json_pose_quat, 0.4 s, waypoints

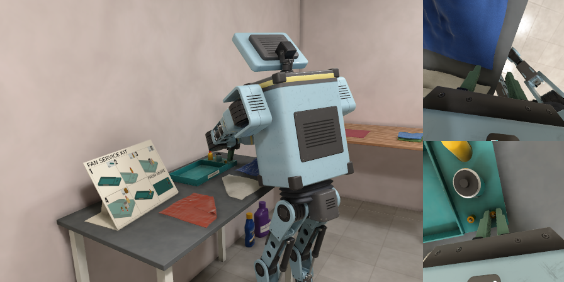R 556 -14 42, 19 8 -98, 43 -90 1, 13. L 219 -73 65, 1 0 -100, -89 -45 -1, 55. Base. Camera -1102 1034 635, 85 -47 -24, -50 -87 -4
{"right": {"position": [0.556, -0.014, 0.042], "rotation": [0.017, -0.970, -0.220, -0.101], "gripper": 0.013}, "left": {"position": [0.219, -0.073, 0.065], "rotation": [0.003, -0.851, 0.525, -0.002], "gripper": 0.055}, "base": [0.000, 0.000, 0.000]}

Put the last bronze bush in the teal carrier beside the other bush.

{"right": {"gripper": 0.029}}
